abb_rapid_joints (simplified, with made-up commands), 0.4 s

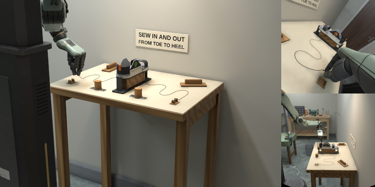R joints -48 24 57 -28 -103 128, 478 284 854, 1 3 -100, 16 -99 -3, 0, tips 19 47 149, 22 65 151, 8 53 80, -14 49 72. Torso joints 817. Base. Camera -889 -977 1380, 79 52 -33, 55 -83 1
MoveAbsJ [-48.0,24.2,56.9,-28.2,-103.0,128.1], v10, fine, tool0;
g_MoveTo 0.0;
Set_thumb [19.3,47.5,149.0];
Set_index [22.0,64.9,150.9];
Set_middle [8.3,53.4,80.3];
Set_ring [-13.6,49.4,72.0];
Set_torso [816.6];
Set_base [0.0,0.0,0.0];

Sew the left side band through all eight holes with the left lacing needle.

MoveAbsJ [-45.7,18.2,68.2,-35.6,-98.6,108.0], v150, fine, tool0;
Set_thumb [20.2,53.9,147.2];
Set_index [23.0,58.3,148.9];
Set_middle [8.3,53.4,80.2];
Set_ring [-13.5,49.4,71.9];
